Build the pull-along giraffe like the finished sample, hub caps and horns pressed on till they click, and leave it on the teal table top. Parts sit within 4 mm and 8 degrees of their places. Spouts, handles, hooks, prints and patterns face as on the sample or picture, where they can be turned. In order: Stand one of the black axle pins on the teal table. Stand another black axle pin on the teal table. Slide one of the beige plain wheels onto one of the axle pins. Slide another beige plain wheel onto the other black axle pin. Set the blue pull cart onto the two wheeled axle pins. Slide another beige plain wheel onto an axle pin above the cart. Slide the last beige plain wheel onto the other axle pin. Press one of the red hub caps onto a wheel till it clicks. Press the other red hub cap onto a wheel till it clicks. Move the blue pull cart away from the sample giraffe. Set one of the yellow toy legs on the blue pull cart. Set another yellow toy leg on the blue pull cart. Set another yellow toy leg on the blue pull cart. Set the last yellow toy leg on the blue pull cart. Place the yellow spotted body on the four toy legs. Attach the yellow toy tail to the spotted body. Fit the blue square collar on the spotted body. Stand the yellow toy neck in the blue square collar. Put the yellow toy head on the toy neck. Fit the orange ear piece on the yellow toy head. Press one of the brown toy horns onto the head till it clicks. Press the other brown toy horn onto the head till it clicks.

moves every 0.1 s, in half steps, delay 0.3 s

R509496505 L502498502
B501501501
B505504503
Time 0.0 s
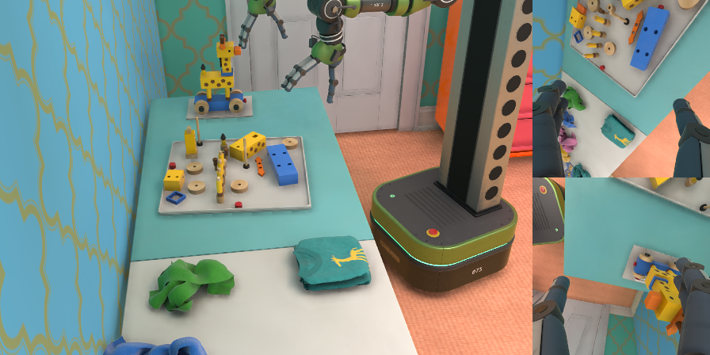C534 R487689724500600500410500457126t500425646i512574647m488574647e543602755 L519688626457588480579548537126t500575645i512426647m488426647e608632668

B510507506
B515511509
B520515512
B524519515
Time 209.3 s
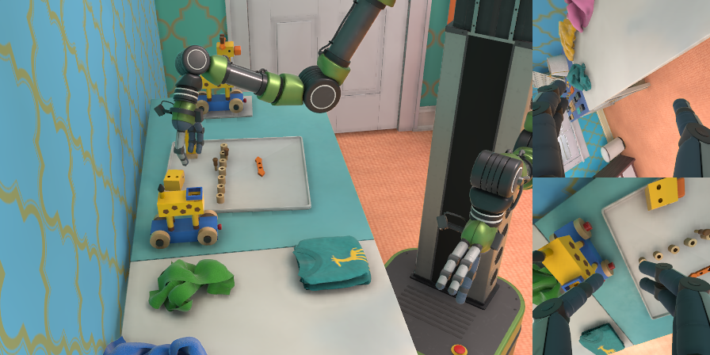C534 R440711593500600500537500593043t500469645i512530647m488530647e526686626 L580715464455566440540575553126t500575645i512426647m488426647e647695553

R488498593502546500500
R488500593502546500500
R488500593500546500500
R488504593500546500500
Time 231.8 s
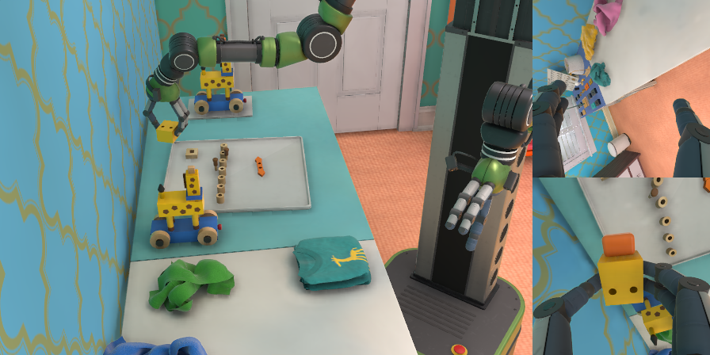C534 R424706614499600500595501468040t500472644i512529647m488529646e526651625 L580680464455566440540575553126t500575645i512426647m488426647e647660553

R529472437498546500500
R531476435498546500500
R531478435498546500500
R530480433500546500500
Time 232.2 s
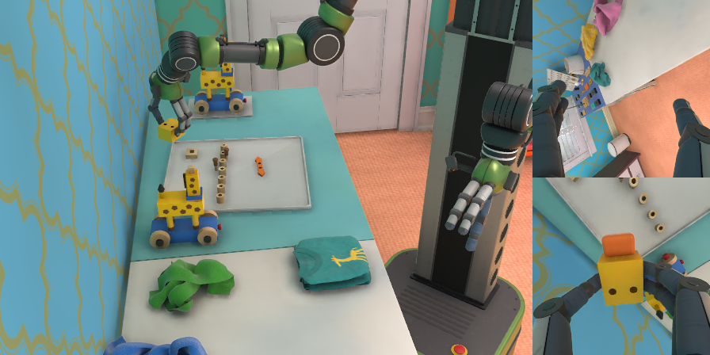C534 R428700603498600500582501443040t500472644i512529646m488529646e526650619 L580680464455566440540575553126t500575645i512426647m488426647e647660553

R530482433500546500500
R530482433500546500500
R530484433498546500500
R530486433498546500500
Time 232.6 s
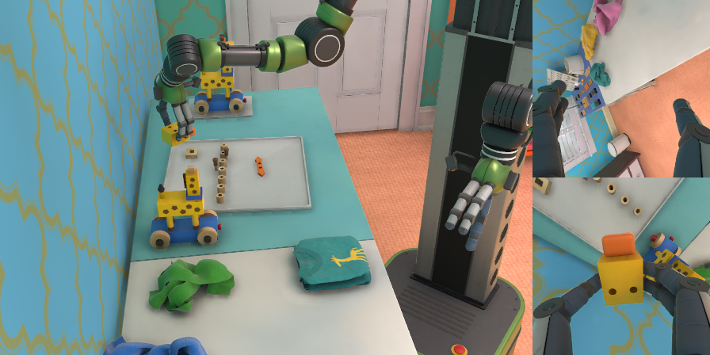C534 R433697592498600500563501422040t500472644i512529646m488529646e524648613 L580680464455566440540575553126t500575645i512426647m488426647e647660553

R531488435498546500500
R531490435498546498500
R531492435498544498500
R529494435499538496500
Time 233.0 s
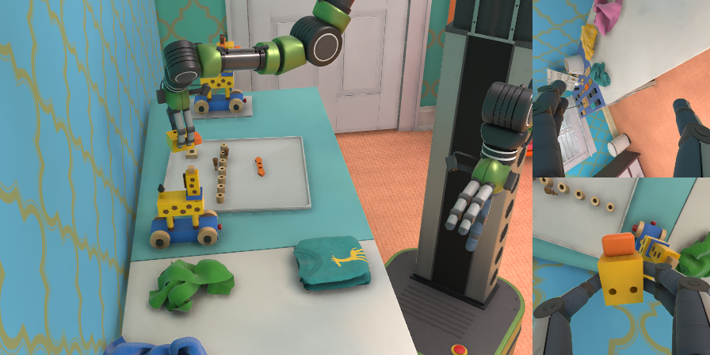C534 R438694580497600500539501408040t500472644i512529646m488529646e521644606 L580680464455566440540575553126t500575645i512426647m488426647e647660553

R528498443501530496500
R520504459501518496500
R513508476501510496500
R506510489
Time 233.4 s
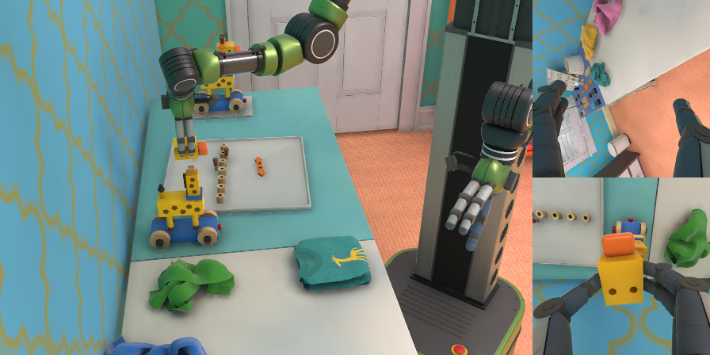C534 R443694568498600500514500401040t500472644i512529646m488529646e518638599 L580680464455566440540575553126t500575645i512426647m488426647e647660553

R504508497
hold
R502500502
hold
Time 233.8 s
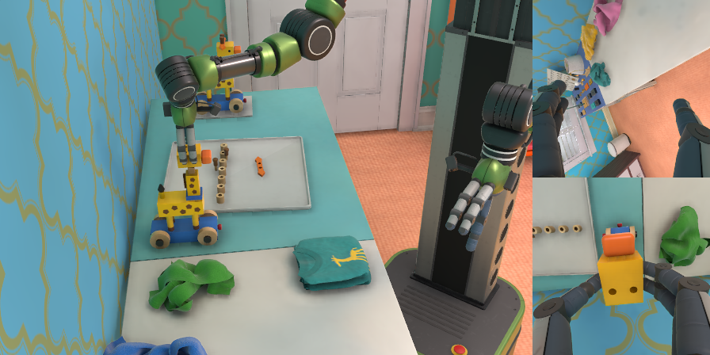C534 R445696564500600501508501400040t500472644i512529646m488529646e516636596 L580680464455566440540575553126t500575645i512426647m488426647e647660553

hold
R503502504
R501506506498500498500
R501510506
R503510504
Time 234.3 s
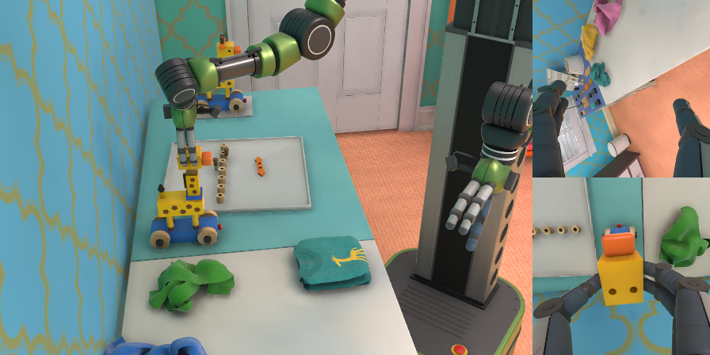C534 R445696564500600501508501400040t500472644i512529646m488529646e516636596 L580680464455566440540575553126t500575645i512426647m488426647e647660553

R502510502
R504510501
R504512499
R504514501
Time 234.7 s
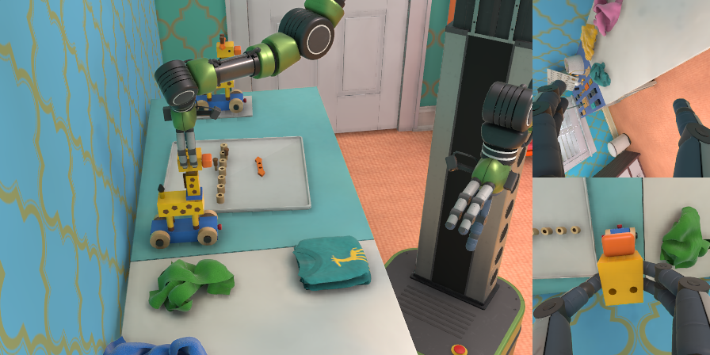C534 R444698564501600500508500400040t500472644i512529646m488529646e516636597 L580680464455566440540575553126t500575645i512426647m488426647e647660553

R502518502
R502520502
R502522502
R502522502
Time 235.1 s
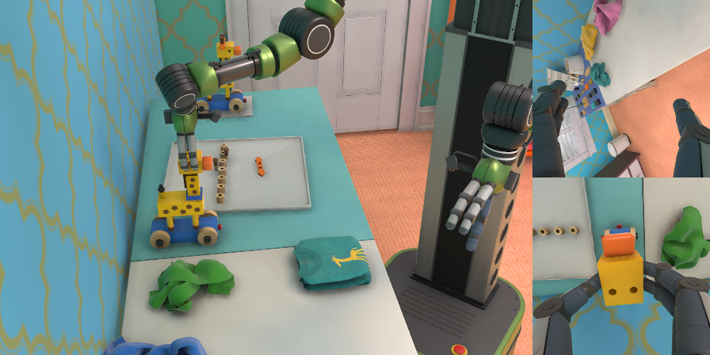C534 R445700564501600500508500400040t500472644i512529646m488529646e516635596 L580680464455566440540575553126t500575645i512426647m488426647e647660553

R502518502
hold
hold
hold
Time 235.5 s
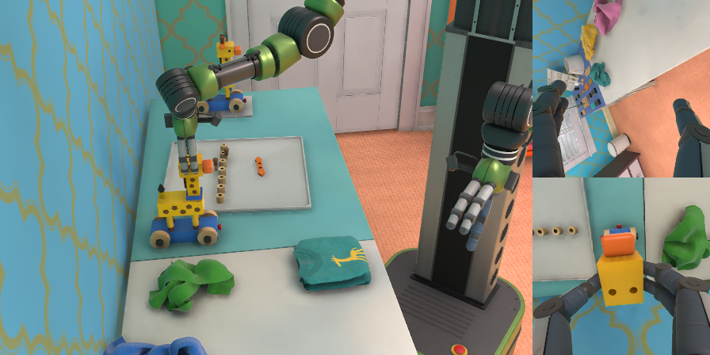C534 R444703564501600500508500400040t500472644i512529646m488529646e515635596 L580680464455566440540575553126t500575645i512426647m488426647e647660553

R502502502
R502498502t500518495i500483496m500484496
R502496502t500506499i500494499m500494499
Rt500499500i500501500m500501500
R505496503t500498500i500502500m500502500
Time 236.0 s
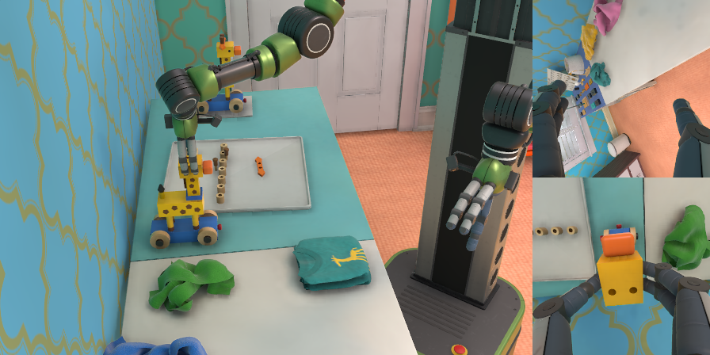C534 R444703564501600500508499400040t500472644i512529646m488529646e515635596 L580680464455566440540575553126t500575645i512426647m488426647e647660553

R505494503t500498500i500503500m500503500
R502482502t500497500i500504500m500504500
R502466502t500494500i500506500m500506500
R502452502500500502500
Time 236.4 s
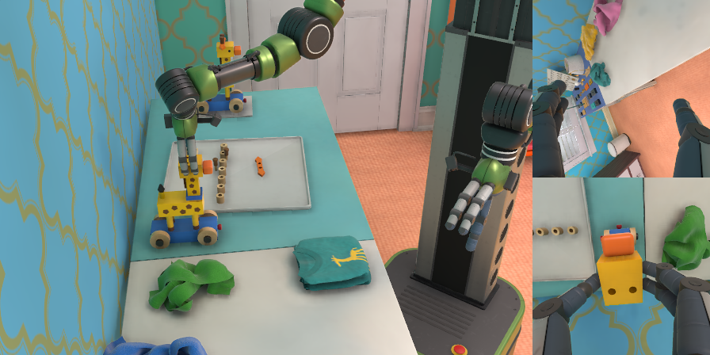C534 R445702564501600500508500400045t500469645i512531646m488531646e516636596 L580680464455566440540575553126t500575645i512426647m488426647e647660553

R507446507496500503500t500504500i500495500m500496500
R515452522487504510500t500511500i500488500m500488500
R526464541478506515500t500511500i500488500
R535482557473514522500i500494500m500493500
